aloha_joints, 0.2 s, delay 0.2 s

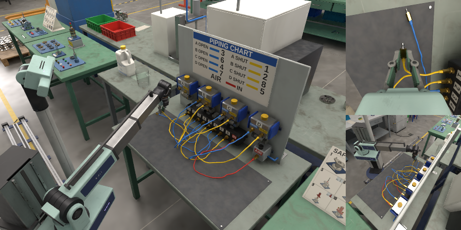R joints -76 102 191 191 14 -96 -65, 208 835 109, -21 16 -97, 60 80 0, 14. Torso joints 519. Base. Camera 750 -449 1125, -27 75 -61, 95 31 -4
[-1.319, 1.777, 0.191, 0.191, 0.243, -1.668, -1.137, 0.15, 0.519, 0.000, 0.000, 0.000]

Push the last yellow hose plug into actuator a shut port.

[-1.326, 1.853, 0.189, 0.189, 0.186, -1.663, -0.764, 0.00, 0.519, 0.000, 0.000, 0.000]
